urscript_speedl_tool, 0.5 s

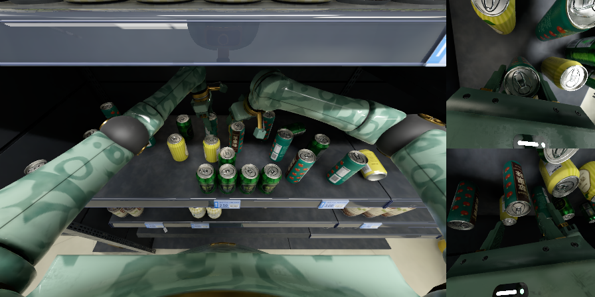R 56 344 427, -24 82 52, -91 -1 -42, 71. L -53 415 491, 21 98 -2, -9 0 -100, 59. Base. Head 0 50. Camera 524, 0 77 64, 100 0 0

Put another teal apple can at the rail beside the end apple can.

speedl(in_tool([0.000, 0.000, 0.000, 0.00, 0.00, 0.00]), a=5) # right
rq_move(90) # right
speedl(in_tool([-0.005, 0.012, -0.026, 0.01, 0.00, -0.04]), a=5) # left
rq_move(146) # left
set_base([0.000, 0.000, 0.000])
set_head([0.00, 0.00])
